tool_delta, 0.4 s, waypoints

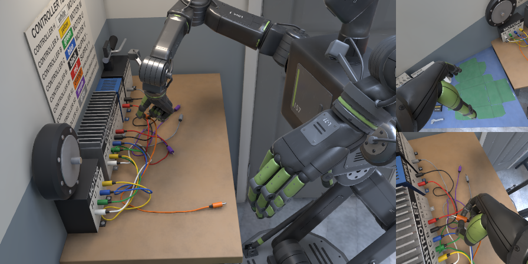R -176 651 879, -56 83 -4, 60 44 68, 1, tips 18 35 106, 19 57 108, 6 45 63, -10 42 56, -22 42 51. L 128 403 364, 0 100 0, 97 0 26, 96, tips 15 12 123, 21 -106 124, 4 -106 125, -13 -107 122, -28 -104 102. Base. Camera 1634, -1 63 78, 100 2 0

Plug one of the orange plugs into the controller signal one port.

R540522559530471458499t502521486i504481487m500500500r500499500l501499501 L501501499500500500500t500500500 B500500500
